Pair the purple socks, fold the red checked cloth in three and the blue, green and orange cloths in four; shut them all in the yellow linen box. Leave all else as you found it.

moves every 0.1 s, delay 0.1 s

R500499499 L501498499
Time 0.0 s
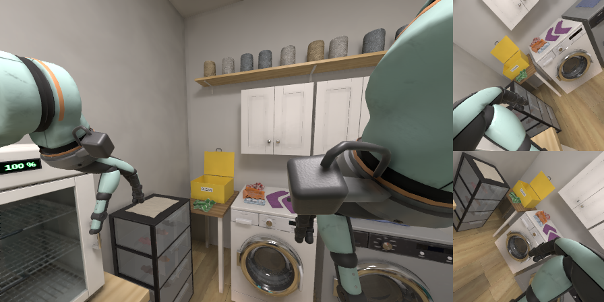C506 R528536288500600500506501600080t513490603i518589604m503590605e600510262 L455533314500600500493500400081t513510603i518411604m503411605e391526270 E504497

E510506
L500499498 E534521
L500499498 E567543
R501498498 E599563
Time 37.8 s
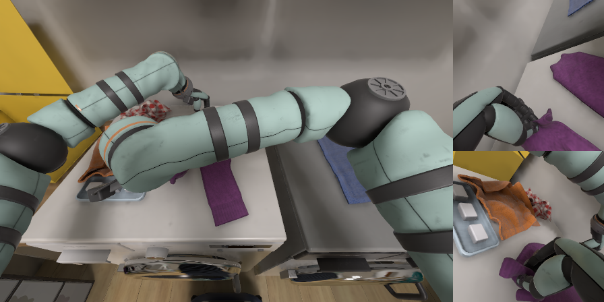C547 R467577303500600499467501594000t514535603i517548605m504547604e548528293 L481577365500600500438499421000t513462602i518453604m505454604e420545292 E500530

R509483498 L509483495
R513482496 L512482495
R513482495 L514482495
R513482495 L514482495
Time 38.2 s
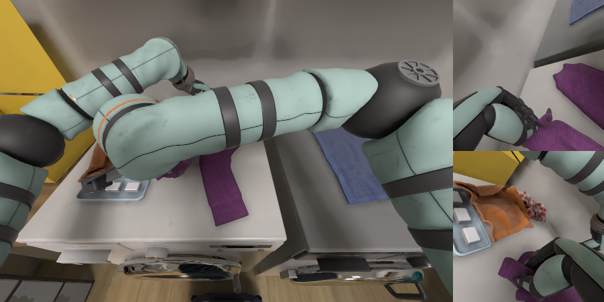C547 R470570302500600500467500594000t514535603i517548605m504547604e551524292 L485570364500600500438499421000t513462602i518453604m505454604e421541292 E500530

R513482496 L513482495
R509486496 L509486496
hold
R501498499 L501498499
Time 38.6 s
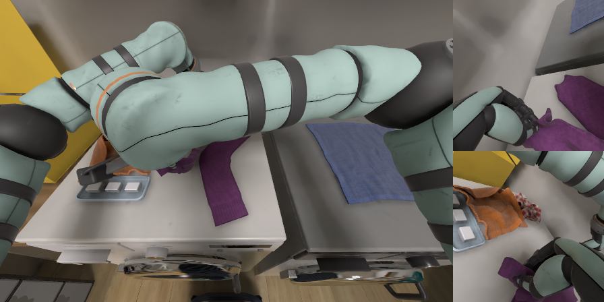C547 R474564301500600499467500594000t514535603i517548605m504547604e556519291 L489564362499600500438499421000t513462602i518453604m505454604e424537293 E500530

hold
hold
hold
hold
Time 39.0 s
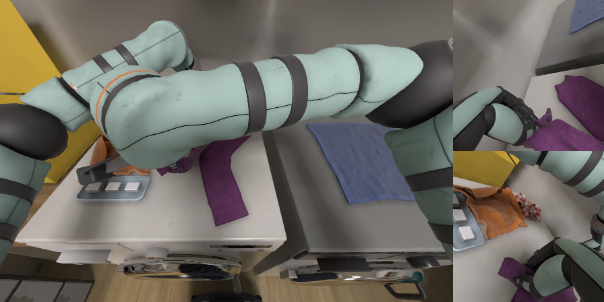C547 R474564301500600499467501594000t514535603i517548605m504547604e556518291 L489564363500600500438499421000t513462602i518453604m505454604e425537293 E500530

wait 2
R503502498 L503502498
R506505498 L506505496
R507507498 L507506496
R508507497 L507506496501500499500
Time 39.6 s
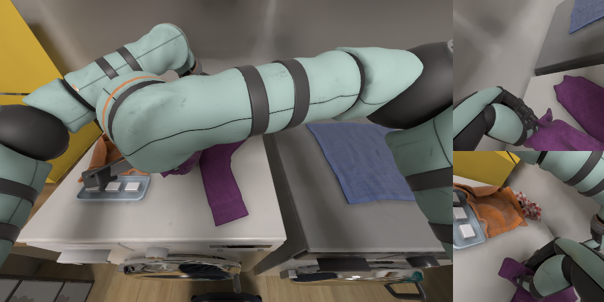C547 R476565301500600499467500594000t514535603i517548605m504547604e557519291 L490565362500600500438499421000t513462602i518453604m505454604e425538293 E500530

R510507496e507509503 L509507496
R511507495e509509503 L511507496500500500500
R513507496e511507502 L513507495
R513506495e511505501 L513506495
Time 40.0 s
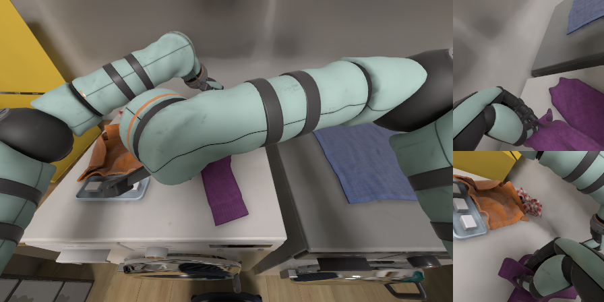C548 R479568299500600499467500594000t514535603i517548605m504547604e561521292 L494568361500600500438500421000t513462602i518453604m505454604e426539294 E500530

R512506495e511508502 L512506495
R511505495 L510505495
R510505496500500499500 L510505496
R510505497 L510505496
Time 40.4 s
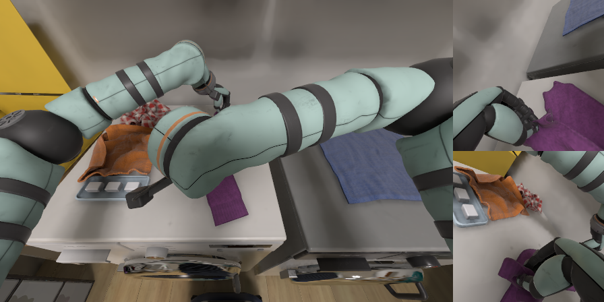C548 R484572298500600500467500594000t514535603i517548605m504547604e565523292 L499572359500600500438500421000t513462602i518453604m505454604e428541295 E500530

R510505496 L510505495
R510505496 L510504495
R509505496 L509505496
R509506496 L509506496
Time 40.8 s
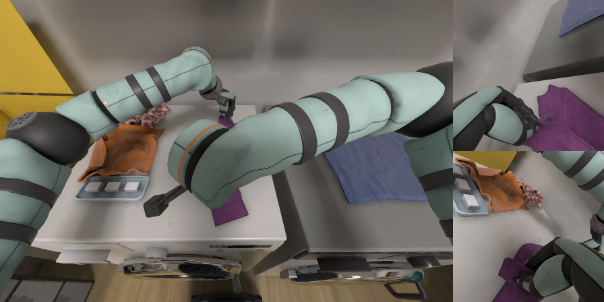C548 R489575296500600500467500594000t514535603i517548605m504547604e569524292 L503575358500600500438500421000t513462602i518453604m505454604e431542295 E500530

R509506496 L509506496
R509506496 L509505496
R509506496 L509506496
R509506496 L508506496
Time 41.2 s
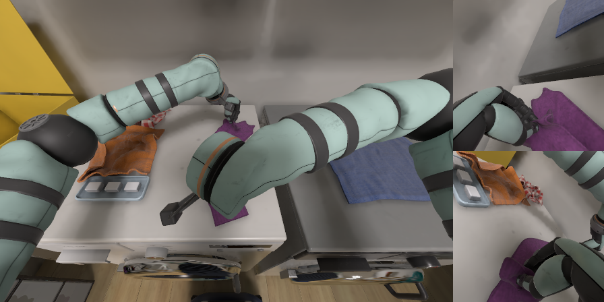C548 R493578295501600500467501594000t514535603i517548605m504547604e572525292 L507578357500600500438500421000t513462602i518453604m505454604e433543295 E500530

R508507497 L508507496
R508509496 L509509496
R509509496 L509510496
R509508497 L508508497
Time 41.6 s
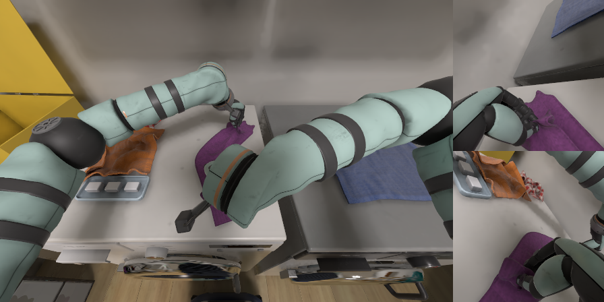C548 R496582294501600500467500594000t514535603i517548605m504547604e575528292 L511582355500600500438500421000t513462602i518453604m505454604e436545296 E500530

R505504498 L505504497
R501501498
hold
hold
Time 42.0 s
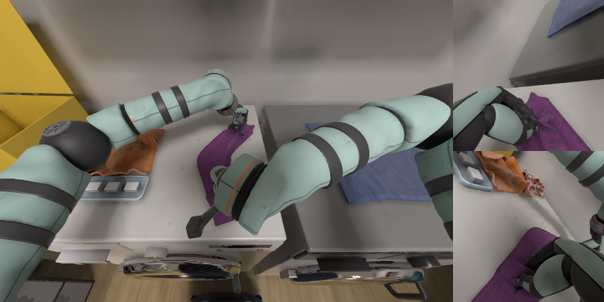C548 R499585293501600500467501594000t514535603i517548605m504547604e577530292 L513585355500600500438500421000t513462602i518453604m505454604e437547296 E500530

hold
hold
L499498499
hold
hold
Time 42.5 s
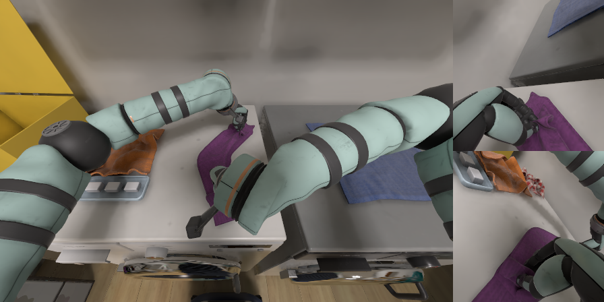C548 R499585293501600500467501594000t514535603i517548605m504547604e577530292 L513585355500600500438500421000t513462602i518453604m505454604e437547296 E500530

hold
R500501498 L500501498
R501503498501500501500 L501503498
R501504499 L502504499
R501503499t503526486i500481491m500492496 L502503499t504477487i499518491
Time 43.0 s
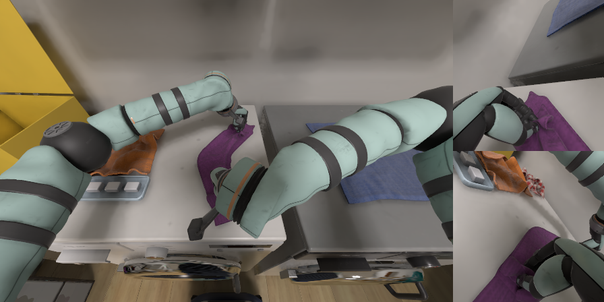C548 R499586293500600500467500594000t514535603i517548605m504547604e577530292 L514586355500600500438500421000t513462602i518453604m505454604e437547296 E500530

Rt502521490i500484493m500494497 Lt503484492i499514494m499505498
R500500499t501519492i500486494m500494498 Lt502486494i499512496m499504499
Rt501513495i500489496m500496499 L499499499t502491496i500509497m499502499
R500499498t499502499i501497499m500501500 Lt501501500i501502499m500498500
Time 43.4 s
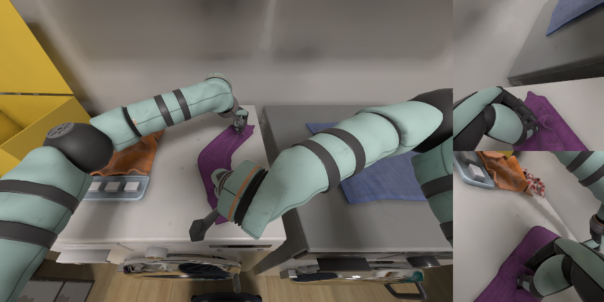C548 R499587293500600500467500594001t514535603i517548605m504548605e578531292 L514587355500600500438500421000t512463602i517453605m504454604e437548296 E500530

Rt499493501i501503500m499504500 L500499500t500509502i501496500m500494501
R500499497 L501498500t500509502m500496501
R501499496t499489501i500507500m499506500 L502498500t500513502i499492501m500493501
Rt499494501i500504501m500503501 L502498500t500506501i500496501m500497501
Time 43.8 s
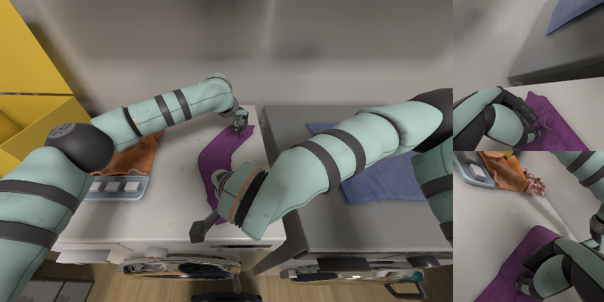C548 R499587293500600500467500594009t513529604i518550605m503551605e577531292 L514587355500600500438500421008t513470604i518450605m503450605e438548296 E500530

R501498497t500494500i500505500m500505500 L501498500t500506500i500495500m500495500
R500498496i500503500 L501499501t500502500i500499500m500498500
R500498496t500496500i500504500m500504500 L501499501t500505500i500496500m500495500
R501499497t500498500 L501498500t500502500i500498500m500498500
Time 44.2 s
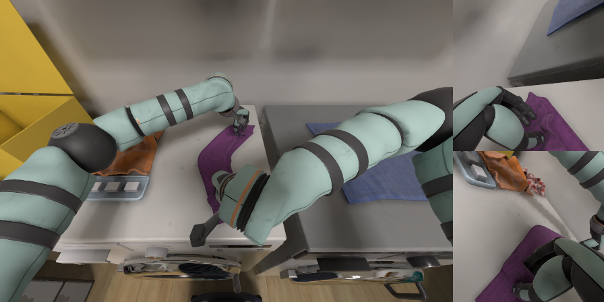C548 R500587292500600500467500594021t513523604i518556605m503556605e577531292 L515587356500600500438500421019t513476604i518445605m503445605e439548296 E500530

R501499497t500496500i500504500m500504500 L502498500t500505500i500495500m500495500
R500498497m500502500 L502498501t500502500i500498500m500498500
R500498497t500495500i500505500m500505500 L501498501t500506500i500495500m500495500
R501499496t500497500i500503500m500502500 L501498500t500502500i500498500m500498500
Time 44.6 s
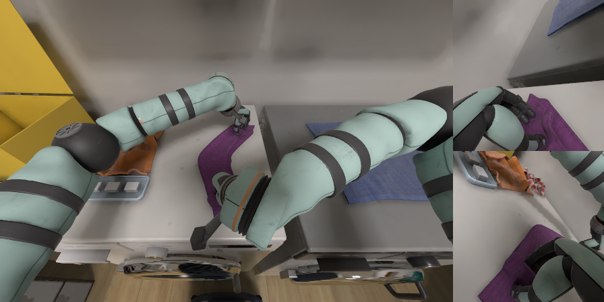C548 R500587291500600500467499594028t513519604i518560605m503560605e577530292 L516587357500600500438500421027t512480604i518441605m503441605e440548296 E500530

R501499496t500495500i500505500m500505500 L501498500t500506500i500495500m500495500
Rt500497500i500502500m500502500 L501498501t500502500i500498500m500498500
R500499497t500495500i500505500m500505500 L501498501t500506500i500494500m500494500
R501499496t500498500i500502500m500502500 L501499500t500502500i500498500m500498500
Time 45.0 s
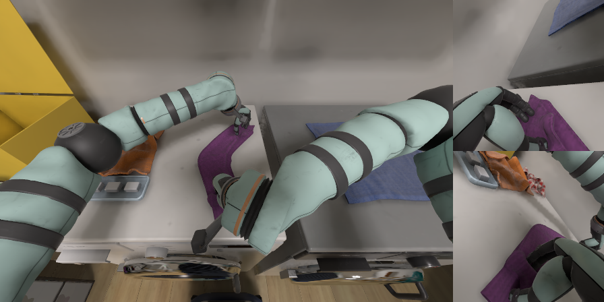C548 R500587290500600500467499594037t512515604i518564605m503564605e577530292 L516587358500600500438500421035t512485604i518437605m503437605e441548296 E500530

R501498496t500495500i500505500m500505500 L501499500t500506500i500495500m500494500
R500498497t500498500i500502500m500502500 L501498501t500502500i500499500m500498500
R500499497t500495500i500505500m500505500 L501498501t501506500i500494500m500494500
R501499496 L501498500m500496500
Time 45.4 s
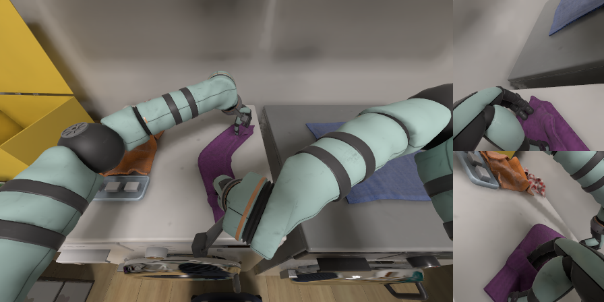C548 R501587289500600501467499594044t512511604i518568605m503568605e577530292 L517587359500600500438500421044t512489605i518433605m503432605e443548296 E500530

hold
Li500499500
L500499499
R499497499 L500497499
R499490499 L500490498
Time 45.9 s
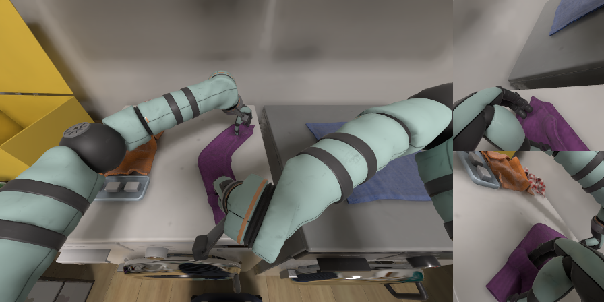C548 R501587288500600500467500594051t512508604i518571605m503571605e577529292 L517587359500600500438500421052t513493605i518428605m503428605e443548296 E500530

R500483499 L499482498e502489500
R500479499 L499479497
R500478500e505491496 L499478497
R499478500e505493497 L499479498
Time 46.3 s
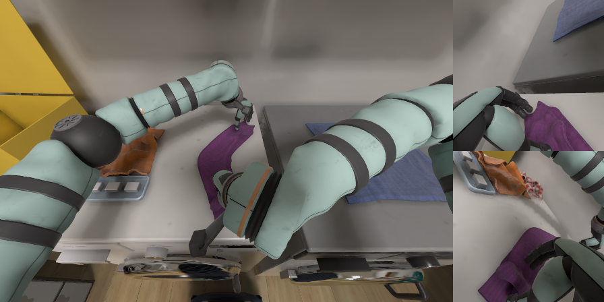C548 R501580288500600500467499594051t512508604i518571605m503571605e578525291 L517580359500600500438500421052t513493605i518429605m503428605e443544296 E500530

R499481500 L499480499
R500488500 L499487499
R500495499
L500498498
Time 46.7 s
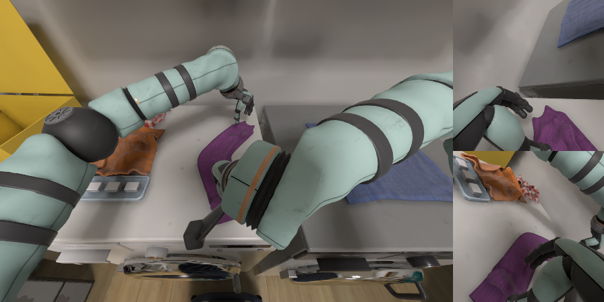C548 R501574289500600500467500594051t512508604i518571605m503571605e579521289 L517574359500600500438500421052t513493605i518429605m503428605e444540296 E500530

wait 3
R499498498
hold
R499499499
hold
